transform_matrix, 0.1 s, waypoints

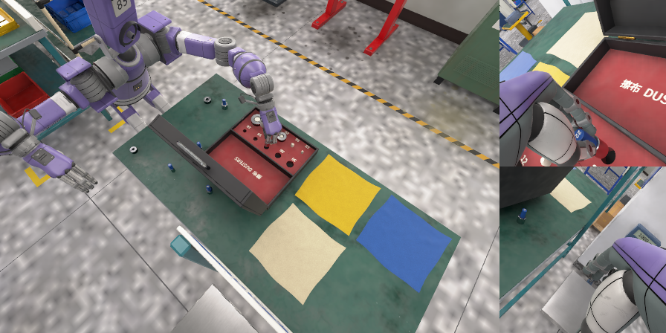R 440 -420 242, 0 0 -100, 98 18 0, 96, tips 15 -12 123, 21 106 124, 4 106 125, -13 107 122. L 748 151 92, 1 -1 -100, -91 42 -1, 5, tips 15 -36 124, 24 -56 125, 6 -57 125, -10 -43 56. Base. Camera 1053 -302 919, -30 33 -89, 75 66 -1
right matrix: -0.176 0.984 0.001 0.440 0.984 0.176 0.002 -0.420 0.002 0.001 -1.000 0.242; gripper: 0.096; thumb: 0.015 -0.012 0.123; index: 0.021 0.106 0.124; middle: 0.004 0.106 0.125; ring: -0.013 0.107 0.122
left matrix: -0.418 -0.908 0.006 0.748 -0.908 0.418 -0.006 0.151 0.003 -0.008 -1.000 0.092; gripper: 0.005; thumb: 0.015 -0.036 0.124; index: 0.024 -0.056 0.125; middle: 0.006 -0.057 0.125; ring: -0.010 -0.043 0.056
base: 0.000 0.000 0.000

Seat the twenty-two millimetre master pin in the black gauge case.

right matrix: -0.166 0.986 0.001 0.440 0.986 0.166 0.002 -0.420 0.001 0.001 -1.000 0.243
left matrix: -0.418 -0.908 0.007 0.744 -0.908 0.418 -0.006 0.153 0.003 -0.009 -1.000 0.082; gripper: 0.000; thumb: 0.016 -0.052 0.119; index: 0.022 -0.048 0.123; middle: 0.006 -0.048 0.121
